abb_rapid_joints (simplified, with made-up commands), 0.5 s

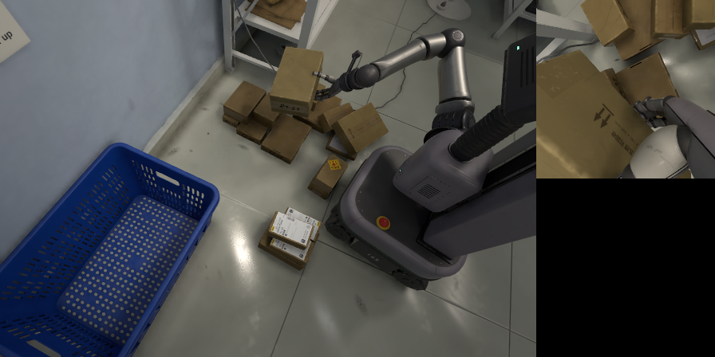R joints 127 54 56 125 63 57 61, 540 -118 368, 95 25 -18, -13 -20 -97, 81, tips 11 -13 101, 18 96 100, 3 95 103, -10 96 99. Torso joints 86. Base. Camera 287 652 1104, 19 -41 -89, -81 -58 10
MoveAbsJ [126.8,54.1,55.9,125.0,62.8,56.8,60.7], v10, fine, tool0;
g_MoveTo 80.6;
Set_thumb [11.5,-12.9,101.4];
Set_index [18.3,95.9,100.3];
Set_middle [3.5,94.8,103.0];
Set_ring [-10.3,95.6,99.0];
Set_torso [86.4];
Set_base [0.0,0.0,0.0];

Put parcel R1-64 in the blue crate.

MoveAbsJ [127.1,55.0,56.0,125.9,60.5,56.3,61.4], v20, fine, tool0;
Set_thumb [10.3,7.1,104.4];
Set_index [17.1,73.4,105.9];
Set_middle [4.3,78.7,105.6];
Set_ring [-10.5,87.5,101.8];
